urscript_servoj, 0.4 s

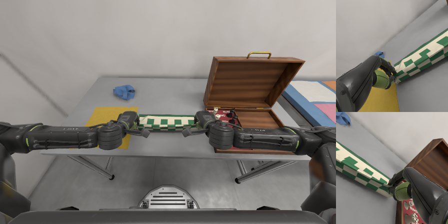R joints 65 51 -89 138 13 -87 89, 424 -149 64, 27 0 -96, 96 -1 27, 0, tips 16 43 123, 23 54 124, 6 54 124, -10 43 56, -22 42 51. L joints 73 54 -97 139 14 -83 92, 423 161 63, 27 0 -96, -96 1 -27, 0, tips 16 -43 122, 23 -55 125, 5 -53 123, -10 -43 56, -22 -42 51. Torso joints 346. Base. Head 0 49. Camera 100 0 532, 66 0 -75, 0 -100 0
servoj([1.1360, 0.8957, -1.5449, 2.4106, 0.2338, -1.5250, 1.5469]) # right
rq_move(255) # right
set_thumb([0.016, 0.043, 0.123]) # right
set_index([0.023, 0.054, 0.124]) # right
set_middle([0.006, 0.054, 0.124]) # right
set_ring([-0.010, 0.043, 0.056]) # right
set_little([-0.022, 0.042, 0.051]) # right
servoj([1.2728, 0.9482, -1.6976, 2.4196, 0.2506, -1.4460, 1.6100]) # left
rq_move(255) # left
set_thumb([0.016, -0.043, 0.122]) # left
set_index([0.023, -0.055, 0.125]) # left
set_middle([0.005, -0.053, 0.123]) # left
set_ring([-0.010, -0.043, 0.056]) # left
set_little([-0.022, -0.042, 0.051]) # left
set_torso([0.346])
set_base([0.000, 0.000, 0.0000])
set_head([-0.0012, 0.8505])

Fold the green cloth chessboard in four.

servoj([1.0668, 0.8955, -1.6274, 2.4287, 0.0806, -1.5393, 1.6004]) # right
rq_move(254) # right
set_thumb([0.017, 0.058, 0.116]) # right
set_index([0.022, 0.047, 0.121]) # right
set_middle([0.005, 0.047, 0.120]) # right
servoj([1.1773, 0.9507, -1.7525, 2.4394, 0.0879, -1.4648, 1.6617]) # left
set_thumb([0.018, -0.057, 0.116]) # left
set_index([0.022, -0.047, 0.122]) # left
set_middle([0.005, -0.047, 0.120]) # left
set_ring([-0.011, -0.043, 0.056]) # left
set_little([-0.021, -0.041, 0.051]) # left
set_torso([0.345])
set_base([0.000, 0.000, 0.0001])
